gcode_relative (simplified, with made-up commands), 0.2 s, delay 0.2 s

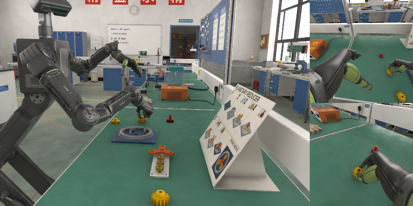R 492 57 40, -17 51 -84, 94 33 1, 6, tips 15 32 124, 15 63 125, 6 44 65, -10 41 57, -21 40 52. L 438 273 253, 12 -53 -84, -98 -22 -1, 96, tips 15 12 123, 21 -106 124, 4 -106 125, -13 -107 122, -28 -104 102. Base. Camera 399 -1332 399, 11 97 -20, 99 -11 2

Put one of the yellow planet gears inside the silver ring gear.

T1 G91 G1 X-8.9 Y-34.2 Z16.3 A-0.1 B-0.2 C-6.5 S0.0
T1 M100 (middle) 0.1 1.0 -0.4
